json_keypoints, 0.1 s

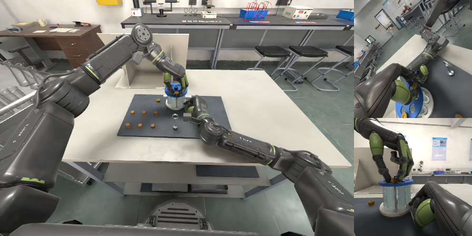R 548 -19 876, 62 54 -57, 78 -32 54, 0, tips 21 44 81, 17 50 125, 6 43 74, -10 41 66, -22 39 60. L 527 26 962, -2 -9 -100, 14 99 -9, 16, tips 14 -32 124, 24 -64 126, 6 -61 124, -10 -43 56, -22 -42 51. Base. Head 2 48. Camera 95 6 1275, 67 3 -74, 4 -100 0
{"right": {"points": [473.8, -83.9, 944.5, 540.3, -15.8, 870.7, 555.8, -22.2, 881.5], "thumb": [21.3, 44.3, 80.6], "index": [16.9, 49.5, 124.9], "middle": [6.1, 43.3, 74.0], "ring": [-9.9, 40.6, 65.8], "little": [-22.3, 38.6, 60.0]}, "left": {"points": [530.0, 36.6, 1082.0, 530.1, 43.9, 960.9, 524.8, 8.2, 964.1], "thumb": [13.9, -31.7, 123.8], "index": [24.4, -64.2, 126.0], "middle": [5.7, -61.5, 123.9], "ring": [-10.1, -42.9, 55.9], "little": [-21.9, -41.8, 50.8]}, "base": [0.0, 0.0, 0.000], "head": [0.041, 0.838]}

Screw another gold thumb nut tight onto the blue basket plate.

{"right": {"points": [474.9, -83.0, 939.2, 540.1, -14.7, 864.5, 556.1, -21.2, 875.2], "thumb": [21.2, 44.6, 80.5], "index": [16.7, 51.0, 124.4], "middle": [6.1, 43.3, 73.9], "ring": [-10.0, 39.8, 66.3], "little": [-22.2, 38.7, 60.6]}, "left": {"points": [526.4, 37.0, 1081.5, 523.4, 44.9, 960.3, 533.5, 8.5, 963.6], "thumb": [14.1, -31.2, 123.8], "index": [24.4, -65.8, 125.9], "middle": [5.7, -61.8, 123.8], "ring": [-10.6, -42.4, 56.3], "little": [-21.9, -41.3, 51.8]}}
